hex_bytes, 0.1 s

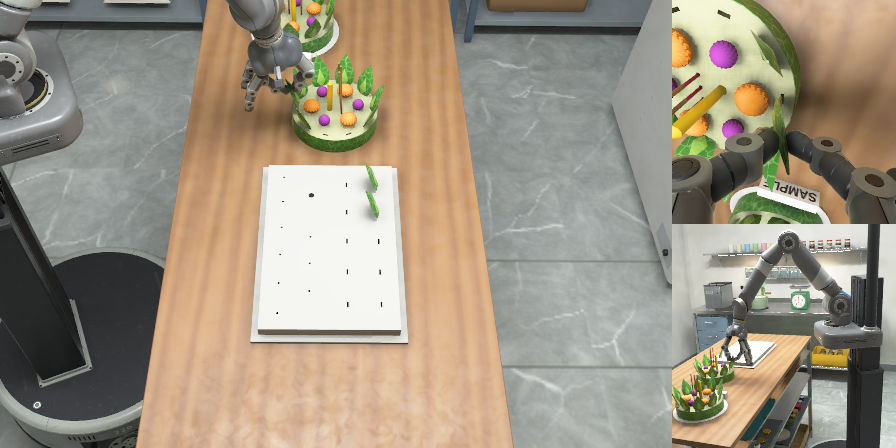R -88 1174 1272, 18 96 22, -98 20 -6, 3, tips 0 -16 176, 30 95 176, 0 10 178, -30 101 174. Base. Camera 1293, 1 80 60, 100 -1 0

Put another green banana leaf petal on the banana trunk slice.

80080381D800800800FFA800800800800800800800800800800800800800800800
